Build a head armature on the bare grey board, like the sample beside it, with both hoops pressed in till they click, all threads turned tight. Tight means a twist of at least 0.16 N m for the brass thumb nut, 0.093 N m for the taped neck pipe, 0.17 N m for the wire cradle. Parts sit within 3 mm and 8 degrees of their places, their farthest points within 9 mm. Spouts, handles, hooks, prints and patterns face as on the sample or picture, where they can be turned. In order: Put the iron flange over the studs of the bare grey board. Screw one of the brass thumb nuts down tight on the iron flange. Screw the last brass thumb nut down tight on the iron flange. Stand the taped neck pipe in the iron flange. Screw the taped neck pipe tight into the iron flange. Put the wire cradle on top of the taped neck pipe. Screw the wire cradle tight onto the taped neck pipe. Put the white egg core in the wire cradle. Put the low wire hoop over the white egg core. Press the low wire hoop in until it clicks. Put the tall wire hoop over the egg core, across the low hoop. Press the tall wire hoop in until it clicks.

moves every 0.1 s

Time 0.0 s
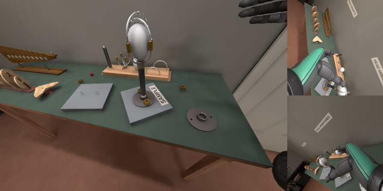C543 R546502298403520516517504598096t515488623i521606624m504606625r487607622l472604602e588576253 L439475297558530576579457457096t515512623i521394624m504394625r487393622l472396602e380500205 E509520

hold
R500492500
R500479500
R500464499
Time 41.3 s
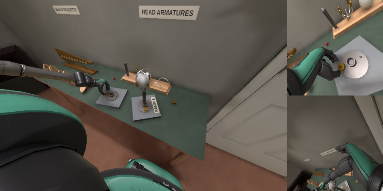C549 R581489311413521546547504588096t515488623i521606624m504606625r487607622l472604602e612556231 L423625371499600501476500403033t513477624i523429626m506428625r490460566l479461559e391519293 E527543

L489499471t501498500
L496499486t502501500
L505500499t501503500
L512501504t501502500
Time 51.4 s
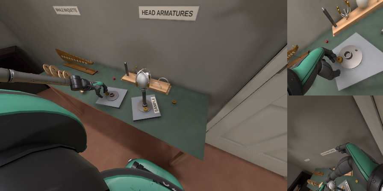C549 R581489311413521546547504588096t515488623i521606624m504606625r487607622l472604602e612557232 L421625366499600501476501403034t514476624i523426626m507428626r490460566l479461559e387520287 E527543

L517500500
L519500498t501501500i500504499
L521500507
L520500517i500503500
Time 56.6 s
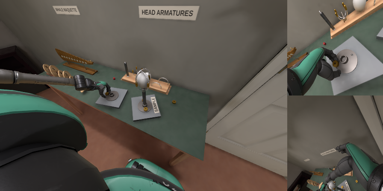C549 R581489311413521546547504588096t515488623i521606624m504606625r487607622l472604602e612556232 L427625366499600501476501403035t515477624i524429625m506427626r490460566l479461559e386522287 E527543

Li500502500m500502499
hold
L501500499m500503499
Li499500500
Lm500503499
Lm500504499
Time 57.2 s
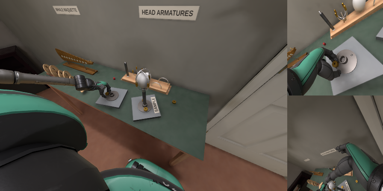C549 R581489311414521546547504588096t515488623i521606624m504606625r487607622l472604602e612556232 L427625366499600501476501403034t515478624i523430625m506427625r490460566l479461559e387523287 E527543

hold
L505500505
L514500515i500499500m501504499
L513500517m501503499
L499499510m500499500
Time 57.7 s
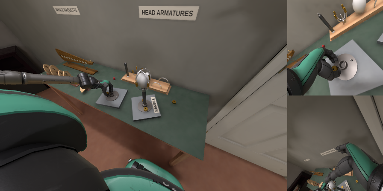C549 R581489311414521546547504588096t515488623i521606624m504606625r487607622l472604602e612556232 L431625369500600501476500403033t515478624i523430625m506431625r490460566l479461559e387528289 E527543

L487500503
L482499505m500498501
L485500511t495498500
L490499518
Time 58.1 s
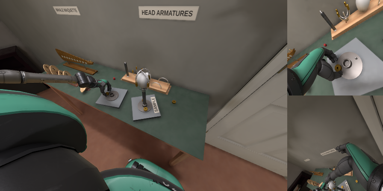C549 R581489311413521546547504588096t515488623i521606624m504606625r487607622l472604602e612557232 L426625372499600500476500403040t518484625i523429625m507429625r490460566l479461559e387527290 E527543

L491500506t495492499
L485499478t498489499
L484499465t500490499
L493498477t501498500
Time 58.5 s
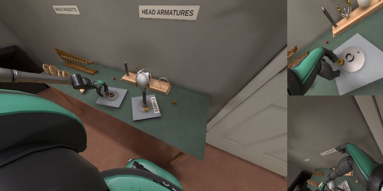C549 R581489311413521546547504588096t515488623i521606624m504606625r487607622l472604602e612556232 L421625366499600501476501403032t513476624i523429625m507429625r490460566l479461559e387520286 E527543

L504499495t502501500
L511501503t502503500
L516501502i501504500
L518500498i501504500
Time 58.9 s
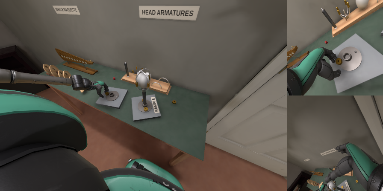C549 R581489311414521546547504588096t515488623i521606624m504606625r487607622l472604602e612556232 L423625366499600501476501403034t515477624i523426625m507429625r490460566l479461559e387522287 E527543

L520499501i501505500
L521499513
L515500517i500501500
L499500510i499499500
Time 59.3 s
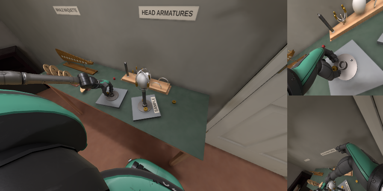C549 R581489311414521546547504588096t515488623i521606624m504606625r487607622l472604602e612556232 L431625369499600501476501403033t515478624i524431626m507429626r490460566l479461559e387528289 E527543

L487500504i499498500
L482499505
L485499511i500499500
L490500517t495495500
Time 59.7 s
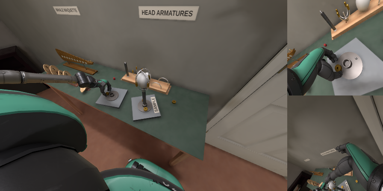C549 R581489311413521546547504588096t515488623i521606624m504606625r487607622l472604602e612556232 L426625372499600500476500403041t518484625i523429626m507429625r490460566l479461559e387527289 E527543

L491500505t495491500
L486499479t497488499
L484499466t500490499
L492499477t501499500
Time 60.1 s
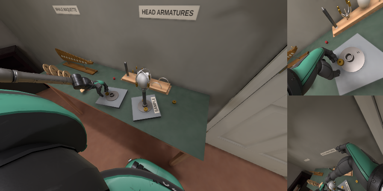C549 R581489311413521546547504588096t515488623i521606624m504606625r487607622l472604602e612556232 L421625367499600501476501403031t513475624i523429626m507429625r490460566l479461559e387521286 E527543

L504499495t502502500
L511501503t502503500
L516500502i501504499
L518500498i501504499
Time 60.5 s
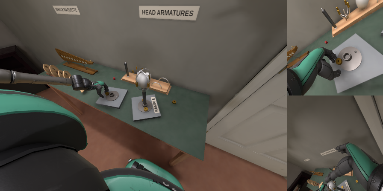C549 R581489311414521546547504588096t515488623i521606624m504606625r487607622l472604602e612556232 L424625366499600501476501403035t515477624i523426626m507429625r490460566l479461559e387522286 E527543

L520499501i501505499
L521499513
L515500517i500501500
L499500510i499499500
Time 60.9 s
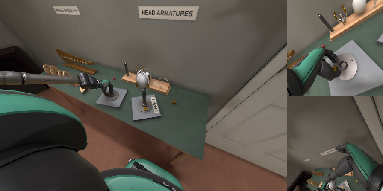C549 R581489311414521546547504588096t515488623i521606624m504606625r487607622l472604602e612556232 L431625370500600501476500403033t515477624i524431625m507429626r490460566l479461559e387528289 E527543

L487500503i499498500
L482499505
L485500511
L490500517t495495500
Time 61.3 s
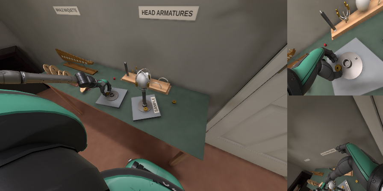C549 R581489311413521546547504588096t515488623i521606624m504606625r487607622l472604602e612557232 L426625372499600500476500403040t518484625i523429625m507429625r490460566l479461559e387527289 E527543

L491500505t495492499
L486499479t498489499
L485498466t501490499
Lt501499500
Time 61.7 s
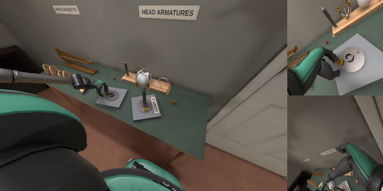C549 R581489311413521546547504588096t515488623i521606624m504606625r487607622l472604602e612556232 L421625366499600501476501403032t513475624i523429625m507429625r490460566l479461559e386521286 E527543

L503499495t502502500
L511501503i500504500
L516501503i501505500
L518500498i501505500
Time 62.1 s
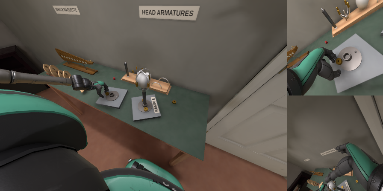C549 R581489311414521546547504588096t515488623i521606624m504606625r487607622l472604602e612556232 L424625366499600501476501403035t515477624i523426626m507429625r490460566l479461559e387522286 E527543

L515500498500496500500
L507499505500488500500
L503500508500479500500i500503499
L500500506500472500500i500499500
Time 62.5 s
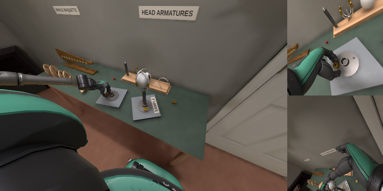C549 R581489311413521546547504588096t515488623i521606624m504606625r487607622l472604602e612556232 L427625368499600501491501400033t515477624i524431625m507429626r490460566l479461559e386526287 E527543

L501500502500467500500
L500499501500465500500
L500500500500468500500i500499500
L500500499500474500500
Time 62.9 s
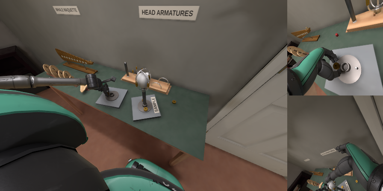C549 R581489311414521546547504588096t515488623i521606624m504606625r487607622l472604602e612556232 L427625368500600500536500407033t515477624i524430625m507429625r490460566l479461559e387533290 E527543

L500500499500482501500
hold
hold
L500499501500500500500
L500500500
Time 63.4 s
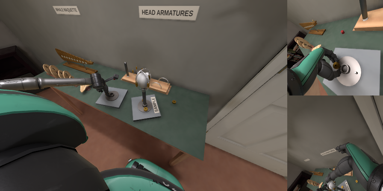C549 R581489311414521546547504588096t515488623i521606624m504606625r487607622l472604602e612556232 L427625368499600500550501414034t515477624i524429625m507429625r490460566l479461559e388537291 E527543

L500500500
hold
hold
L499500500500512500500
L498500500500524500500
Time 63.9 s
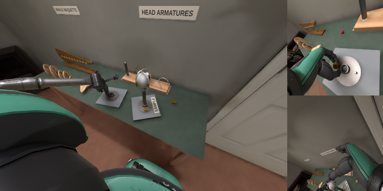C549 R581489311413521546547504588096t515488623i521606624m504606625r487607622l472604602e612556232 L427625368500600500546501411034t515477624i524429625m507429625r490460566l479461559e387536291 E527543

L497500500500537500500
L499500499500544499500
L499499500500542499500
L501499500500534500500
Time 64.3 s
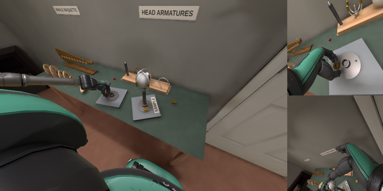C549 R581489311413521546547504588096t515488623i521606624m504606625r487607622l472604602e612556232 L427625368499600500500500400034t515477624i524429625m507429625r490460566l479461559e386527288 E527543

L509500505500520500500
L515500510
L507500506
L492499502
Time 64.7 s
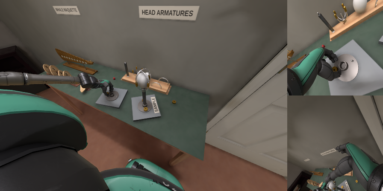C549 R581489311413521546547504588096t515488623i521606624m504606625r487607622l472604602e612556232 L431625370499600500476500403036t516480624i524429625m507429625r490460566l479461559e387528289 E527543

L484499503501500500500
L484500508t498497500
L488500514t496495500
L491500514t496492499
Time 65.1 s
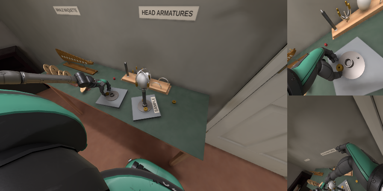C549 R581489311413521546547504588096t515488623i521606624m504606625r487607622l472604602e612556232 L425625373499600501476501403040t516484625i524429625m507429625r490460566l479461559e387528289 E527543

L488500492t497490499
L484499467t500491499
L488499467t501498500
L498499486t502502500
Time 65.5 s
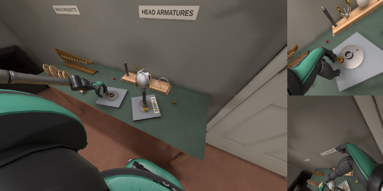C549 R581489311413521546547504588096t515488623i521606624m504606625r487607622l472604602e612556232 L420625366499600502476501403032t513474624i524427626m507429625r490460566l479461559e386520286 E527543

L508501501t502503500
L513501504
L518500501i500504500
L518500497499499500500t500501500
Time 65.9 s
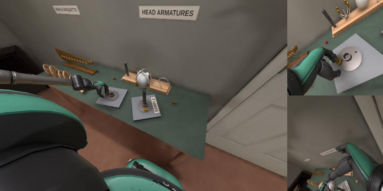C549 R581489311414521546547504588096t515488623i521606624m504606625r487607622l472604602e612556232 L424625366499600501476501403035t515477624i524426626m507429625r490460566l479461559e386522286 E527543

L512499501500492500500
L505500507500484500500i500505499
L501500507500475500500i500502499
L500501504500469500500i500499500
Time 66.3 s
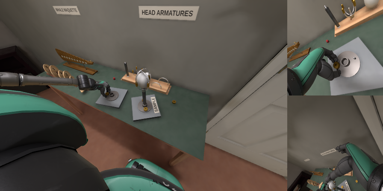C549 R581489311413521546547504588096t515488623i521606624m504606625r487607622l472604602e612556232 L427625368499600501491501400033t515478624i524431625m507429626r490460566l479461559e386527287 E527543

L500500501500466500500
L501500500500466500500
L500499499500471500500i500499500
L500500500500477500500
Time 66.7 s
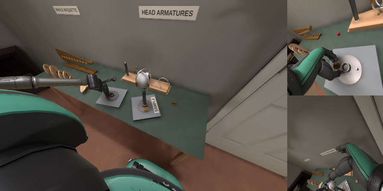C549 R581489311414521546547504588096t515488623i521606624m504606625r487607622l472604602e612556232 L427625368500600501540501408034t515478624i524429626m507429625r490460566l479461559e387534290 E527543

L500500500500487500500
L500500500
hold
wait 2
L499500500499500501500t500498500i500503500m500503500
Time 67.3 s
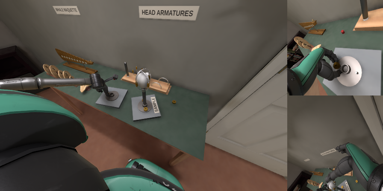C549 R581489311413521546547504588096t515488623i521606624m504606625r487607622l472604602e612556232 L427625368500600501550501413034t515478624i524429625m507429625r490460566l479461559e388537291 E527543

Lt500496500i500505500m500505500
Lt500496500i500505500m500505500
L500500500500501500500t500496500i500505500m500506500
Lt500496500i500505500m500506500
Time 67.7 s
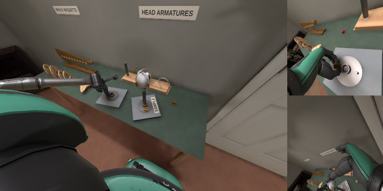C549 R581489311413521546547504588096t515488623i521606624m504606625r487607622l472604602e612556232 L426625368499600500550500413025t515474624i524434625m507434626r490460566l479461559e388537291 E527543

Lt500496500i500505500m500506500
Lt500501500i500506500m500506500
Lt500495499i499503499m499503498
Lt501486496i499506497m499506496r500500497l500499498
L500500499500501500500t502476492i498509496m499509495l501500497
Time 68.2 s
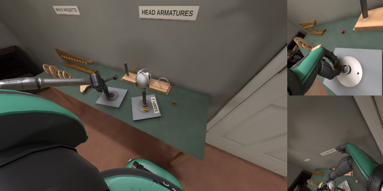C549 R581489311413521546547504588096t515488623i521606624m504606625r487607622l472604602e612556232 L426625368499600500549500413020t515473624i524438625m506439625r490460566l479461559e388537291 E527543

Lt503475491i498510496m500511495r500500497
L500499500500502500500t503477492i498511496r500500497l501500498
L500499500500508500500r500500497l501500498
L500499501500517500500l500500498
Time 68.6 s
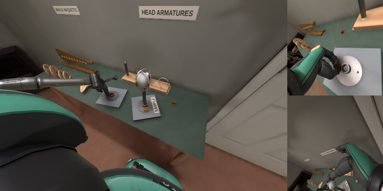C549 R581489311413521546547504588096t515488623i521606624m504606625r487607622l472604602e612556232 L426626368499600500547500412018t515471624i524438625m507439625r490460562l479461556e387536290 E527543

L500499500500529500500r500500497l500500498
L501499500500537499500
L501500500500541499500t500477493m499510496r500499497l500499498
L501500500500540499500
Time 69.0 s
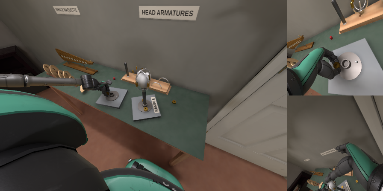C549 R581489311413521546547504588096t515488623i521606624m504606625r487607622l472604602e612556232 L426626368499600500508500400017t517471624i524438625m507439625r490460559l479461554e386528288 E527543

L501499500500533500500
L501499500500525500500r500499498l500499498
L501499500501515500500
L501499500501508499500
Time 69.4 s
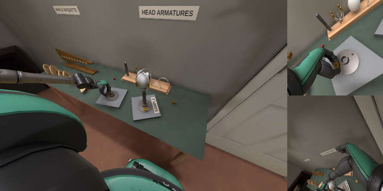C549 R581489311414521546547504588096t515488623i521606624m504606625r487607622l472604602e612556232 L427625368499600500465500406017t517471624i524438625m506439625r490459557l478459551e387524288 E527543

Lt499478492r499498499l500499499e499502499
hold
hold
hold
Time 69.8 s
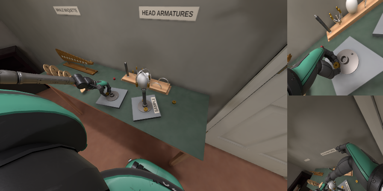C549 R581489311414521546547504588096t515488623i521606624m504606625r487607622l472604602e612557232 L427626368499600501462500407017t516471624i524438625m506439625r490457556l478458550e387525288 E527543

L501499500500499500500t499483495i499509498m500508497
L500500499500498500500t500494498i500503499m500503499
L500500499500496500500t500501500i500499500m500499500
L500500499499492500500t500501500i500498500m500499500
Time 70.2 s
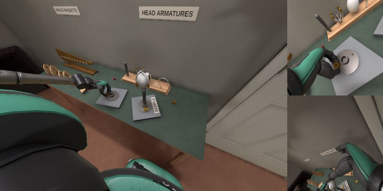C549 R581489311413521546547504588096t515488623i521606624m504606625r487607622l472604602e612557232 L427626368499600501465500406019t516472624i524437625m506438625r490457556l478458550e386525288 E527543

L501500499499483501500t500502500i499498500m500498500
L500500499500472501500t500502500i500498500m500498500
L500500500501459501500t500505500i500495500m500494500r500501501l500501501
L499500500501452500500t500503500i500495500m500493499r500501502l501503503
